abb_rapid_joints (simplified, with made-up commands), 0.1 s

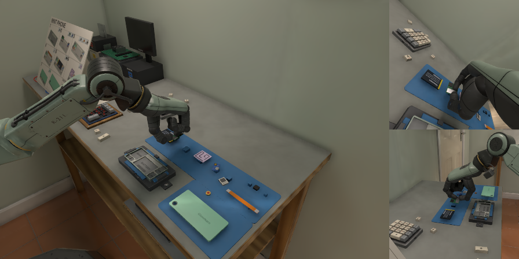R joints 43 -2 121 12 -77 -27, 467 -284 45, 7 -17 -98, 95 -28 11, 0, tips 22 43 129, 25 69 131, 8 54 76, -14 51 68. Torso joints 623. Camera 40 -660 461, 67 48 -56, 58 -82 -2
MoveAbsJ [42.7,-2.2,121.4,12.1,-76.7,-26.9], v10, fine, tool0;
g_MoveTo 0.0;
Set_thumb [22.0,42.8,128.9];
Set_index [24.8,69.0,130.5];
Set_middle [8.0,53.8,75.7];
Set_ring [-13.6,51.3,67.7];
Set_torso [622.6];

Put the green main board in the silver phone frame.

MoveAbsJ [47.4,-8.4,126.8,19.0,-75.4,-28.6], v300, fine, tool0;
Set_thumb [23.0,48.8,125.9];
Set_index [25.7,63.1,127.6];
Set_middle [8.0,53.0,76.4];
Set_ring [-13.6,50.5,68.2];
